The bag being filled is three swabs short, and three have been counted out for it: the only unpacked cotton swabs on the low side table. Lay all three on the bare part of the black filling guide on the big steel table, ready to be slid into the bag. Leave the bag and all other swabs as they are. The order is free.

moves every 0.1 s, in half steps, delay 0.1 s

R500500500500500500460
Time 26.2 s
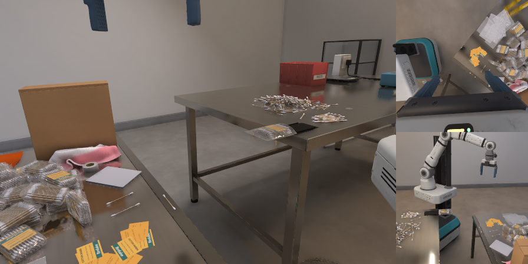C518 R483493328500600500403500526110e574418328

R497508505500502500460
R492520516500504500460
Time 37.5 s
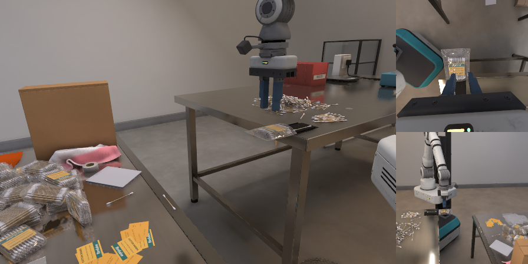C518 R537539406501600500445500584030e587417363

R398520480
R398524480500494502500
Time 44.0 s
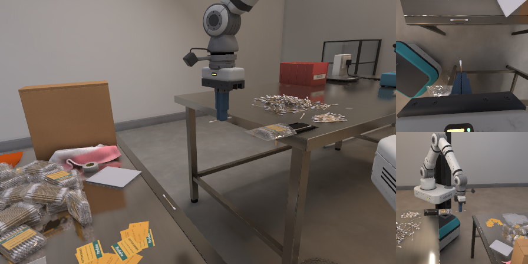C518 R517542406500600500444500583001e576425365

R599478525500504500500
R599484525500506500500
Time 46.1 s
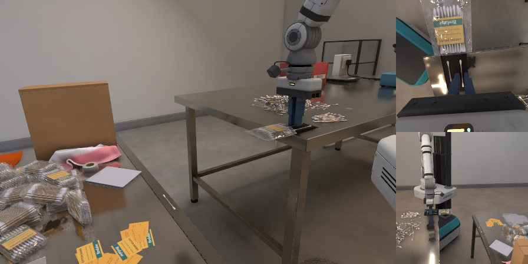C518 R564553419500600500451500587006e596419375

hold
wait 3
R502486499
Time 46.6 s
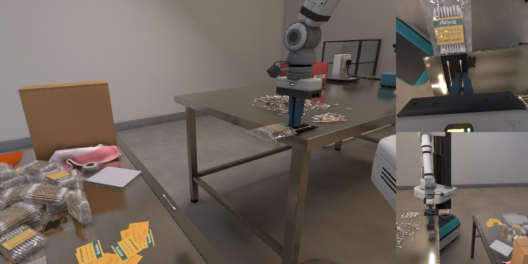C518 R564553419500600500451500587005e596419375

R500470498
R493450496500494500500
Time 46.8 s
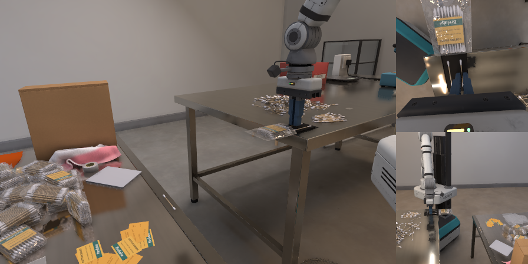C518 R565551419501600500451500587005e597418373

R483440494500486500500
R460444486500476500500
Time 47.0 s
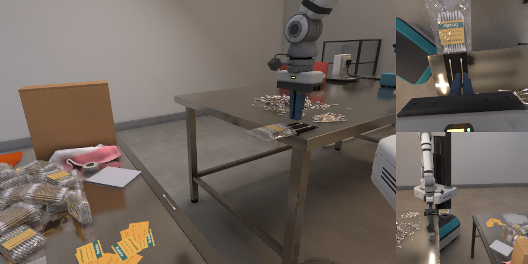C518 R563545418500600500448500585005e599415369

R438460476500468500525
R425480471500466500500
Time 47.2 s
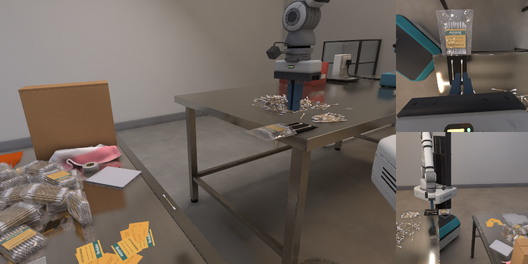C518 R558540416500600500440500580005e598414366

R422492468500464502500
R420502467498464500500
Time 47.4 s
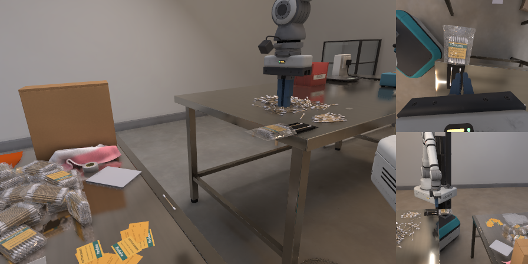C518 R550538413500600500430500571005e594415364

R420504467500466500500
R422508468500466502500
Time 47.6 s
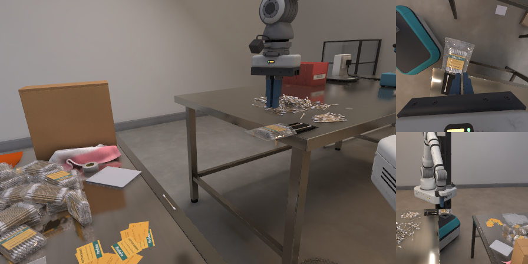C518 R541538409501600500421501561005e589416363

R422512468500464502500
R422516468500464500500
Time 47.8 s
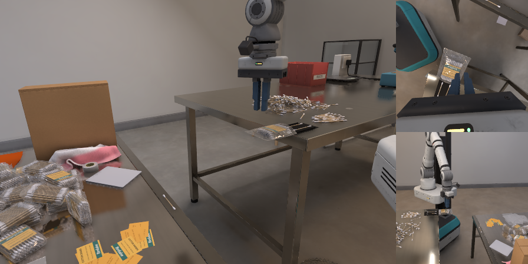C518 R533539405500600500413500550018e585419363

R422520468500466500500
R423522468500466502500
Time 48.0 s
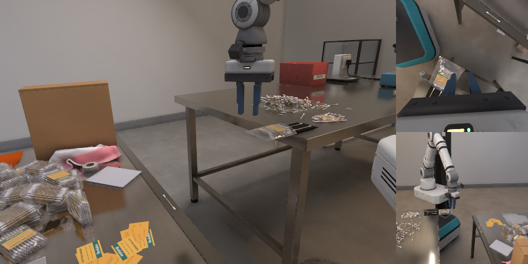C518 R524541402501600500407500537030e579422362

R423526468500464502500
R425528469500464500500
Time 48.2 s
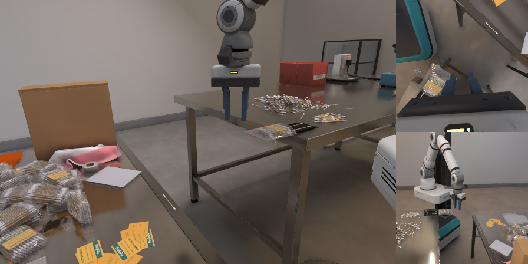C518 R516544398500600500403500525030e573425362

R425530469500466500500
R427532471500466502500
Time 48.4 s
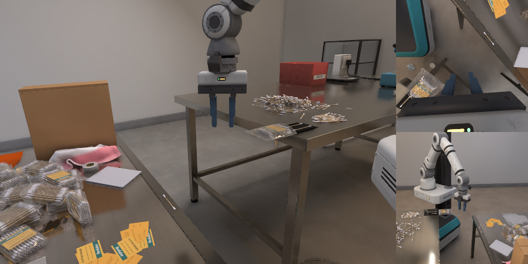C518 R507547395501600500401501511030e568429361

R427534471500464502500
R429538472500464500500
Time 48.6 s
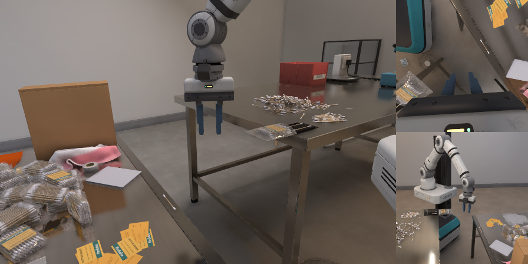C518 R499551391500600500400500498030e562434360

R431542470500464500500
R437548474500466502500
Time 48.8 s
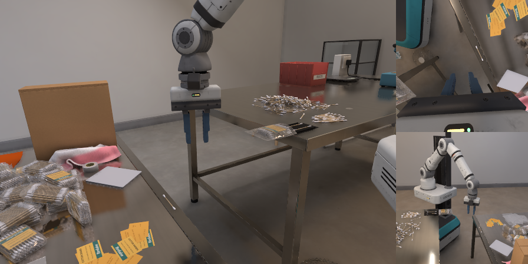C518 R492555388501600500401501484030e556440359

R440554475500466502500
R448564479500466500500
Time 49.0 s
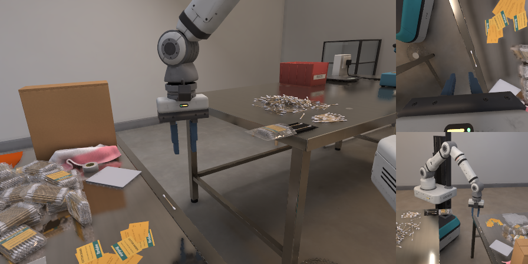C518 R485561385500600500404500471030e551446359

R457570483500466500500
R472568489500474502500
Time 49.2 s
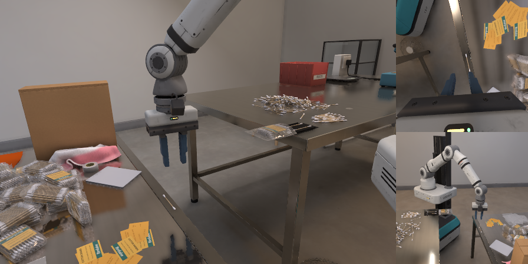C518 R479568383501600500409501459030e546453358

R485560494500484502500
R494544499500492502500
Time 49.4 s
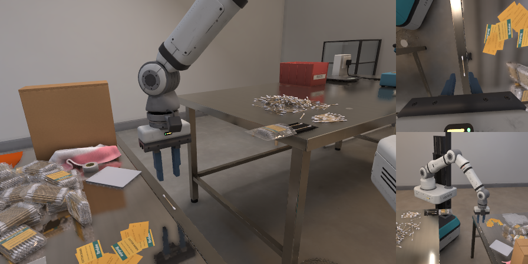C518 R477575382500600500413500451030e543458359

R498530500
R500514500
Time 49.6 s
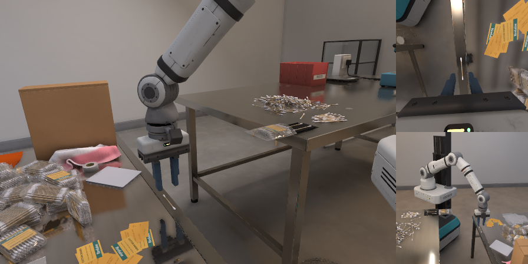C518 R476580381500600500414500449030e542461359

hold
hold
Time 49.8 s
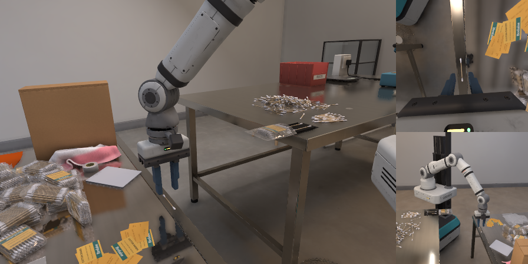C518 R476581381500600500414500449030e542461359

hold
hold
R502514500500502500492
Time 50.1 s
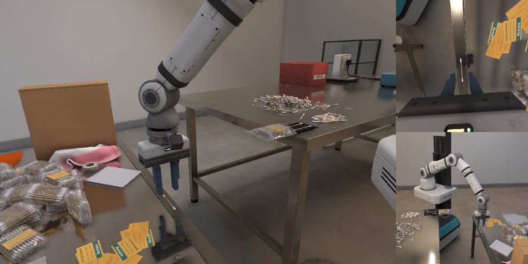C518 R476581381500600500414500449030e542461359

R502528500
R500532500500502500500
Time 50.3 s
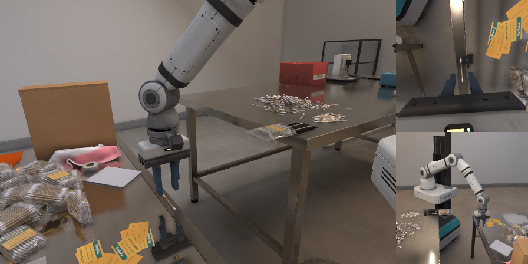C518 R477583381500600500414500450026e541463359

R500528500500502500500
R502522499
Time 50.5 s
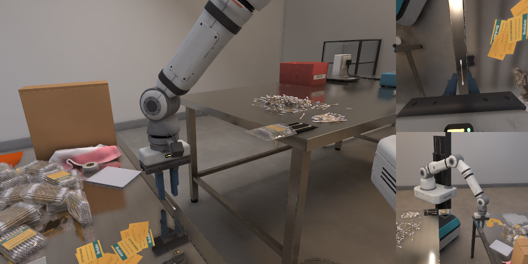C518 R476586381500600500413500450022e540465360

R500514498
R500506500
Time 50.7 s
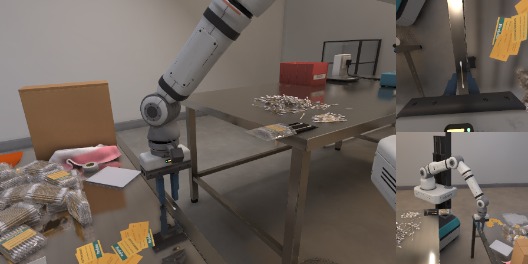C518 R477589381500600500413500451022e540466360

hold
hold
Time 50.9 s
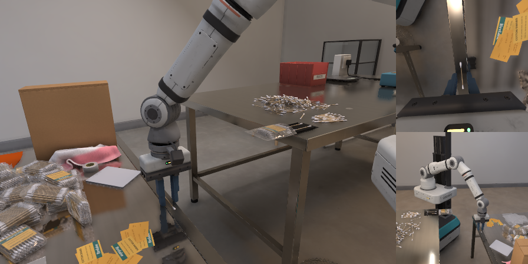C518 R476589381500600500413500451022e540467360

R500500500500502500478
hold
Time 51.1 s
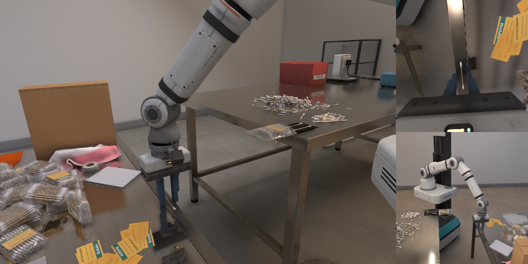C518 R476589381500600500413500451022e540467360

R500500500500500500500
hold
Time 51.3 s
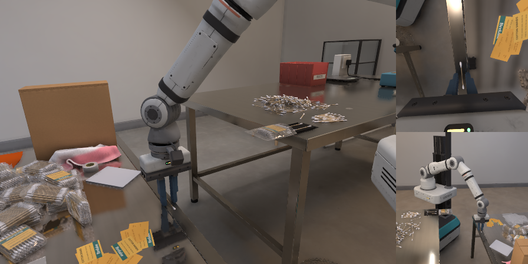C518 R476589381500600500413500451007e540467360

hold
hold
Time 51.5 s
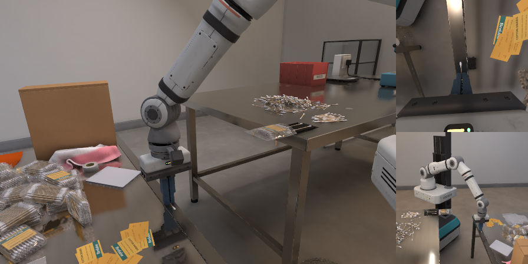C518 R476589381500600500413500451001e540467360

hold
hold
R500482500
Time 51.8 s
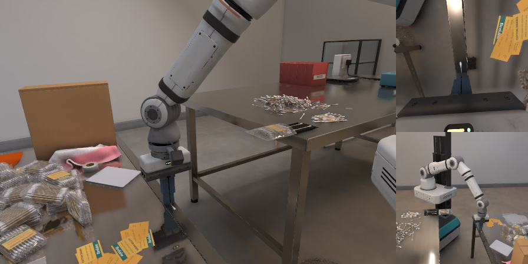C518 R476589381500600500413500451001e540467360

R502462500500504500500
R506438501500514500500
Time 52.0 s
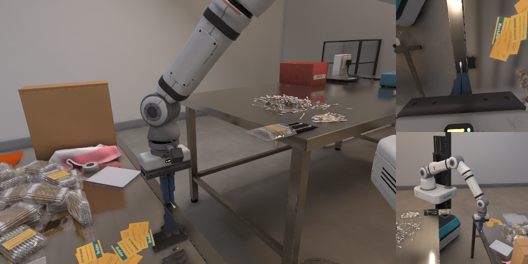C518 R477585381500600500412500452001e541464359

R509422504500524500500
R521414507500532500500
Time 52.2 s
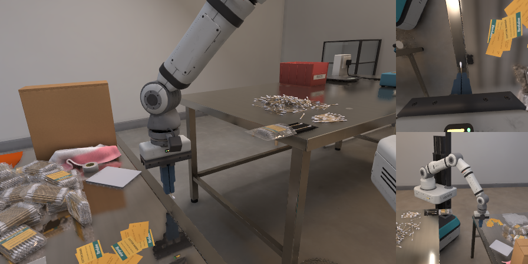C518 R478577382500600500408500460001e544458359

R532414512500536500500
R545420518500536500500
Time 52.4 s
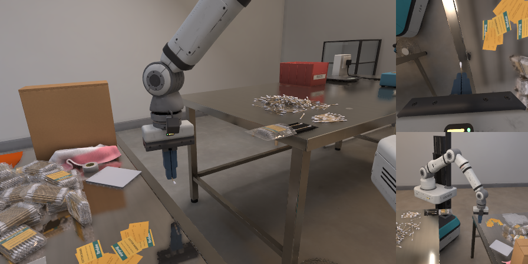C518 R481568383500600500404500473001e548450359

R555428520500536498500
R564438522499538498500
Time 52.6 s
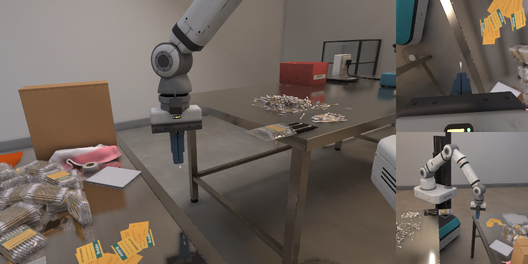C518 R487560386500600500401500486001e554442359

R572446526498538500500
R578452528500538500500
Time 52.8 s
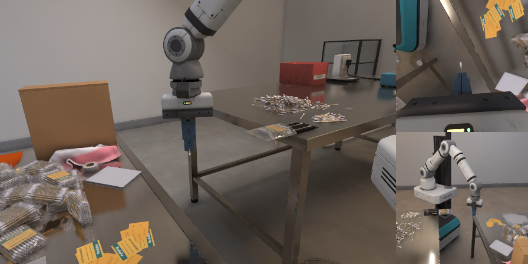C518 R495554388500600499400500501001e560436360

R578458528500536498500
R579462530500536498500
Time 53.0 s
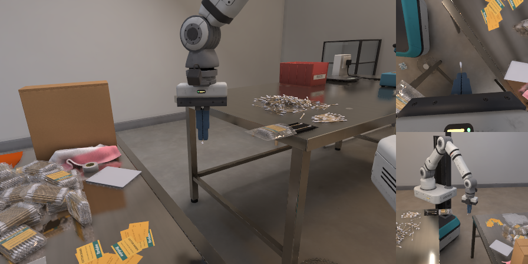C518 R503549392500600500401500515001e566430360

R581464531500536500500
R583466529500536500500
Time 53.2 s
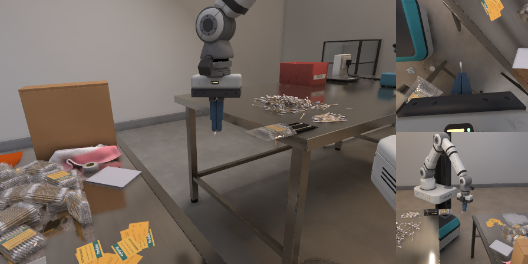C518 R512545395499600500404500529001e573425361

R583472529500538498500
R585478532500538498500
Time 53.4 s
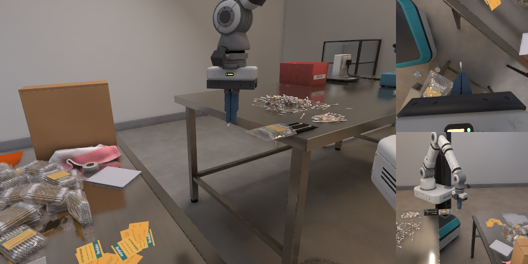C518 R521542398500600500409500542001e579421361

R587480532500536500500
R587484532500536500500
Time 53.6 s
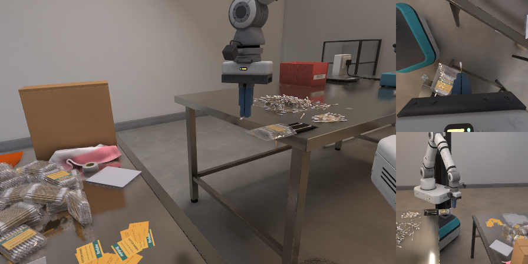C518 R531540402499600500416499555001e585418361

R587488530500536498500
R587494532500536498500
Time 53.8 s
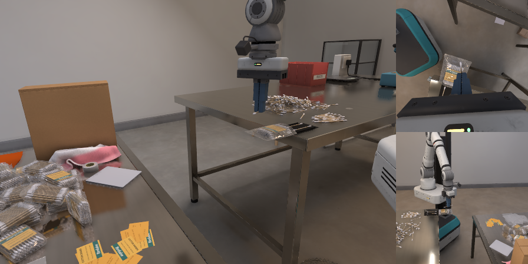C518 R540538406500600500425500566001e591415362

R589496533500538498500
R589502533500538498500
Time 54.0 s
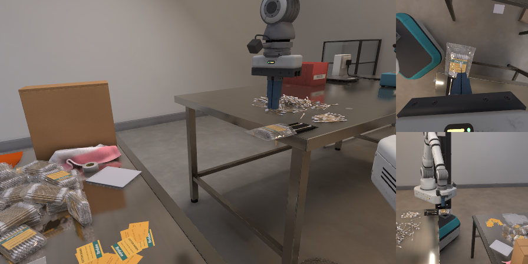C518 R550538410500600500435500576001e596414363

R583510529500534500500
R564532522500524500500
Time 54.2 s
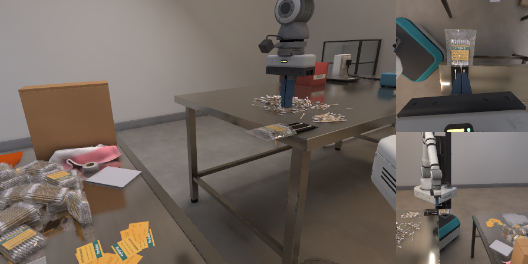C518 R559539413500600500446500584001e600413364

R544550515500512498500
R525554508500504498500
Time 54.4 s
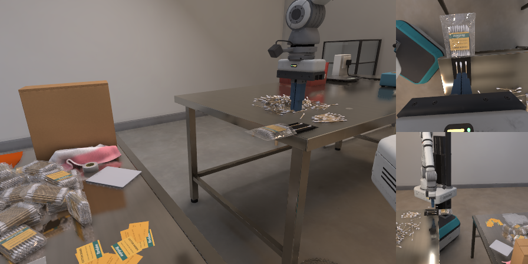C518 R564544415500600500450500587001e600414368

R511546505500502500500
R502534500
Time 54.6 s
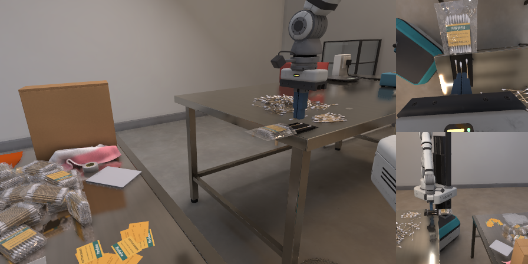C518 R566550415500600500451500587001e598416371

R500524500
R500512500
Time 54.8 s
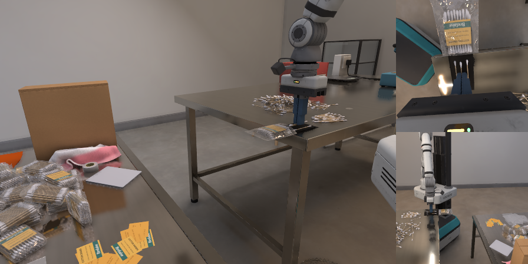C518 R566553415500600500451500587001e597418373

hold
hold
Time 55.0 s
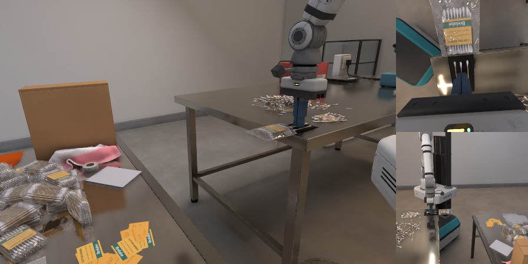C518 R566553415500600500451500587001e597418373

R500500500500500500510
R500500500500500500507
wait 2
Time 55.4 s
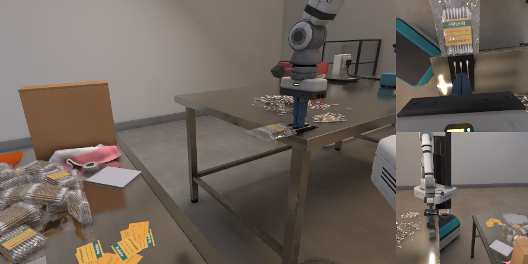C518 R566553416500600500451500587005e597418373

hold
hold
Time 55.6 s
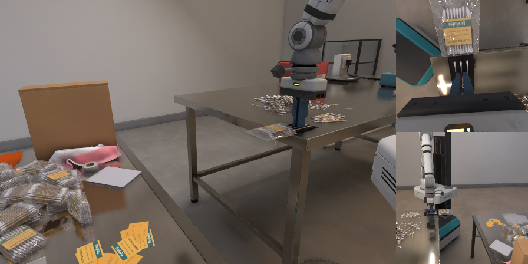C518 R566553415500600500451500587005e597418373

R500488500
R500474500
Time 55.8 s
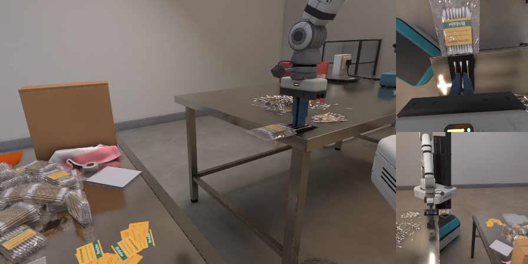C518 R566552415500600500451500587005e597418372

R500458500
R500444500500500500540
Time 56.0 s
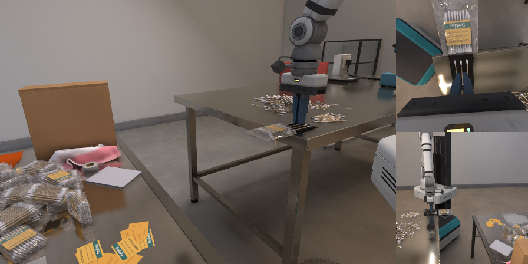C518 R566548415500600500451500587005e599416370

R500430500500500500540
R500422500500500500540
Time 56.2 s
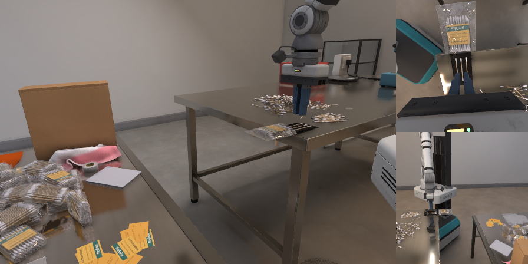C518 R566540416500600500451500587018e602413365

R500428500500500500540
R500442500500500500533
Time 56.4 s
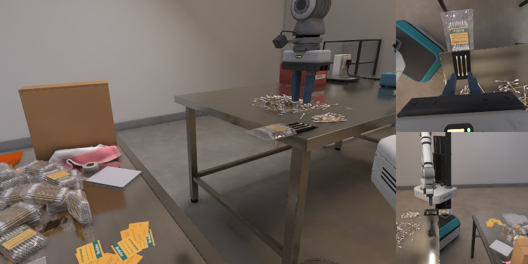C518 R566532415500600500451500587036e605410361

R500458500
R500472500
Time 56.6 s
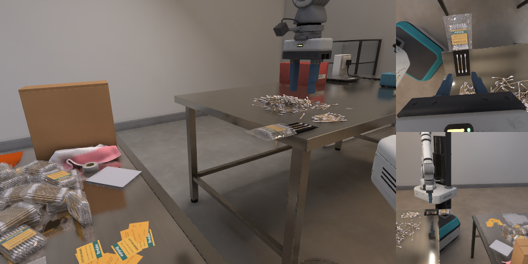C518 R566527415500600500451500587045e607409358

R500486500
hold
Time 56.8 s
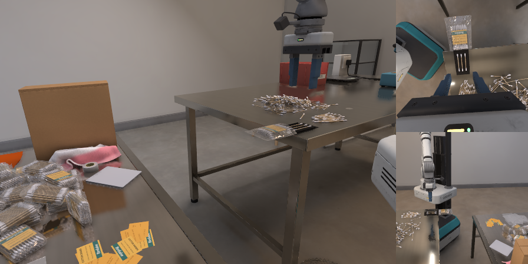C518 R566525415500600500451500587060e608408357

hold
hold
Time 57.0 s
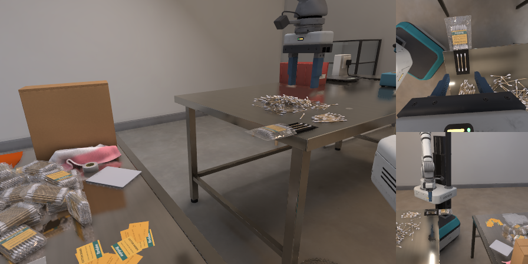C518 R566526415500600500451500587060e608408357

hold
hold
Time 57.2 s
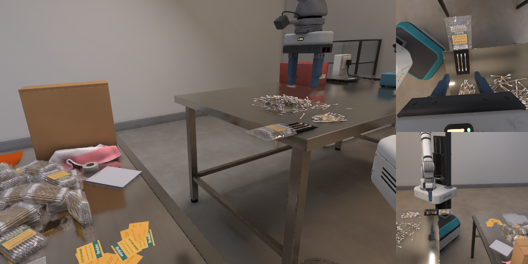C518 R566526415500600500451500587060e608408357

hold
hold
